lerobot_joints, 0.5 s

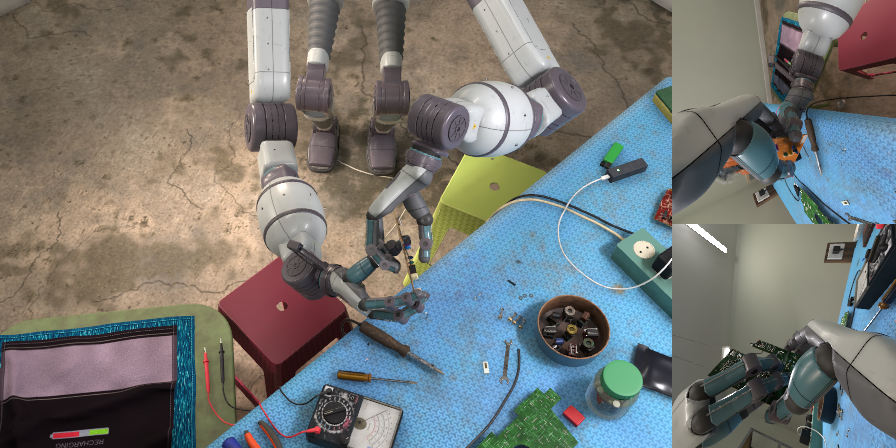R joints 89 -2 -19 55 133 -46 3, 989 133 151, -22 81 54, 98 21 8, 98, tips 21 -3 153, 30 120 155, 5 111 155. L joints 109 31 -45 94 50 -77 -53, 968 131 163, 70 33 -64, -23 94 24, 34, tips 21 -31 153, 29 -85 154, 6 -85 154. Torso joints 166. Camera 1746 44 1397, -56 -3 -83, -6 100 0
{"right_j1.pos": 88.7, "right_j2.pos": -2.0, "right_j3.pos": -19.3, "right_j4.pos": 55.1, "right_j5.pos": 132.9, "right_j6.pos": -45.6, "right_j7.pos": 2.9, "right_grip.pos": 83, "right_thumb_x.pos": 20.8, "right_thumb_y.pos": -3.4, "right_thumb_z.pos": 153.4, "right_index_x.pos": 30.1, "right_index_y.pos": 119.9, "right_index_z.pos": 154.8, "right_middle_x.pos": 5.3, "right_middle_y.pos": 110.7, "right_middle_z.pos": 154.7, "left_j1.pos": 109.2, "left_j2.pos": 30.9, "left_j3.pos": -45.2, "left_j4.pos": 94.3, "left_j5.pos": 49.8, "left_j6.pos": -76.5, "left_j7.pos": -53.1, "left_grip.pos": 28, "left_thumb_x.pos": 21.2, "left_thumb_y.pos": -30.9, "left_thumb_z.pos": 153.0, "left_index_x.pos": 29.3, "left_index_y.pos": -84.8, "left_index_z.pos": 154.4, "left_middle_x.pos": 5.6, "left_middle_y.pos": -85.5, "left_middle_z.pos": 154.4, "t1.pos": 165.7}

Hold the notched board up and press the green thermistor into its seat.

{"right_j1.pos": 88.7, "right_j2.pos": -2.0, "right_j3.pos": -19.3, "right_j4.pos": 55.2, "right_j5.pos": 132.9, "right_j6.pos": -45.6, "right_j7.pos": 2.9, "right_grip.pos": 70, "right_thumb_x.pos": 24.0, "right_thumb_y.pos": 26.9, "right_thumb_z.pos": 155.3, "right_index_x.pos": 28.3, "right_index_y.pos": 93.6, "right_index_z.pos": 156.0, "right_middle_x.pos": 6.3, "right_middle_y.pos": 105.9, "right_middle_z.pos": 154.7, "left_j1.pos": 109.2, "left_j2.pos": 31.3, "left_j3.pos": -45.1, "left_j4.pos": 96.4, "left_j5.pos": 48.8, "left_j6.pos": -76.5, "left_j7.pos": -52.7, "left_grip.pos": 29, "left_thumb_x.pos": 20.6, "left_thumb_y.pos": -30.4, "left_thumb_z.pos": 152.9, "left_index_x.pos": 29.3, "left_index_y.pos": -84.3, "left_index_z.pos": 154.4, "left_middle_x.pos": 5.6, "left_middle_y.pos": -85.6, "left_middle_z.pos": 154.0, "t1.pos": 165.7}
